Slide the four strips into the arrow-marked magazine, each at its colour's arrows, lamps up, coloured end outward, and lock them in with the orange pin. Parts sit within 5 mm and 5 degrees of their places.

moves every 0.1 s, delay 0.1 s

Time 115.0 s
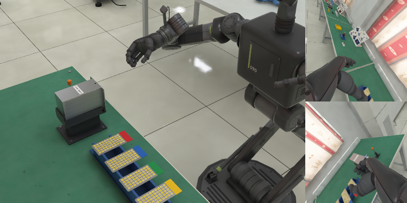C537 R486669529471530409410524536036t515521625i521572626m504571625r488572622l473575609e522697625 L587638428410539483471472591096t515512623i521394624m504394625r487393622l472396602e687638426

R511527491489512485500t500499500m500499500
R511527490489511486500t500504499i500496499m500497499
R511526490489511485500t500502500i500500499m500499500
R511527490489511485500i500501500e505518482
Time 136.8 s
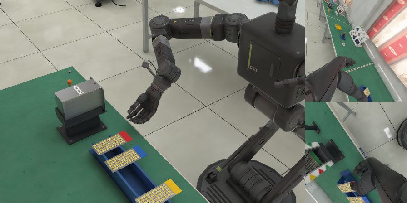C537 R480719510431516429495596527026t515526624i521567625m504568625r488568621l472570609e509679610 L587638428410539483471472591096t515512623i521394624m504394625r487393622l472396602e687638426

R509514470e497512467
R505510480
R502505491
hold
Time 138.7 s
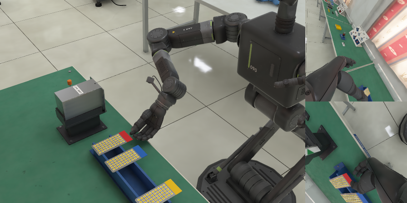C537 R481725496431515430494596527018t515530624i521563625m504563625r488563621l472566609e508684595 L587638428410539483471472591096t515512623i521394624m504394625r487393622l472396602e687638426

R483500489t500504500i500495500m500495500r500495500l500495500
R487500491t500504500i500495500m500495500r500495500l500495500
R492500495t500504500i500495500m500495500r500495500l500495500
Rt500504500i500495500m500495500r500495500l500495500
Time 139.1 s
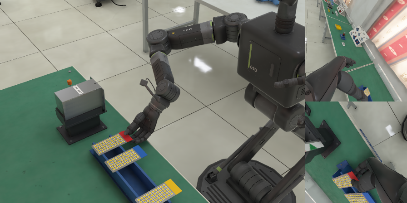C537 R476725492431515430494596527007t515535624i521557626m504557625r488557622l472559609e507684592 L587638428410539483471472591096t515512623i521394624m504394625r487393622l472396602e687638426

Rt500504500i500494500m500495500r500495500l500495500
Rt500505500m500496500r500496500l501496500
Rt500503500i500499499
Rt501512495i499492496m500498498r500495500l500495500
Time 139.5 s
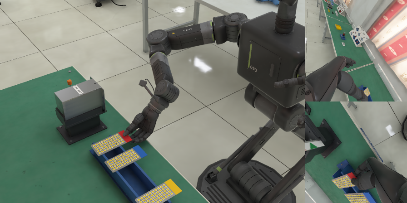C537 R475725491431515430494596527000t515538625i521553626m504551626r488551622l472553609e507685591 L587638428410539483471472591096t515512623i521394624m504394625r487393622l472396602e687638426

Rt502524489i498486494m501495497
Rt504532483i498481491m501492495
Rt504530484i499480491r501495497
Rm500492496r501494497
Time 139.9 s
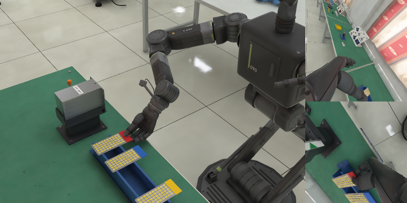C537 R475725491431515430494596527000t516542623i521553626m505551624r487548622l472549609e507685591 L587638428410539483471472591096t515512623i521394624m504394625r487393622l472396602e687638426

Rt503529485r501495498
R500499501i498479490r501497499
Rr501497499
R501496502
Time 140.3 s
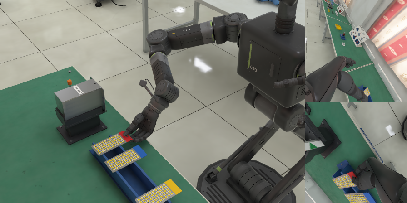C537 R475725491431515430494596527000t516542624i522553626m504550624r488547622l472549609e507685591 L587638428410539483471472591096t515512623i521394624m504394625r487393622l472396602e687638426

R504491504
R510485512
R517481525e499488523
R522479539
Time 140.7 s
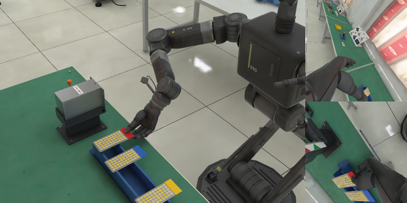C537 R478722494431515430494596527000t517542624i523553626m504550624r488547622l472549609e507683593 L587638428410539483471472591096t515512623i521394624m504394625r487393622l472396602e687638426

R523478549t501529485m501494497r501495497
R522478555
R520478557
R514480558
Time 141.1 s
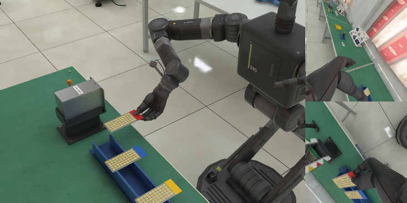C537 R486714512431515430494596527000t517542624i523553626m505550624r488546621l472549609e509679608 L587638428409539483471472591096t515512623i521394624m504394625r487393622l472396602e687638426

R505483558
R493487557e532479560
R483492554
R475496549
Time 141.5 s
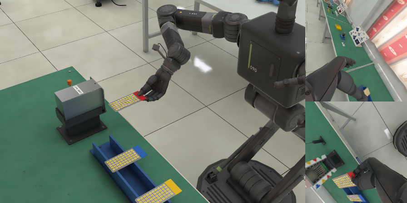C537 R487708534431515430494596527000t517542624i523553626m505550624r488546621l472549609e518672631 L587638428409539483471472591096t515512623i521394624m504394625r487393622l472396602e687639426

R472499545
R474499537
R481500527
R489500515
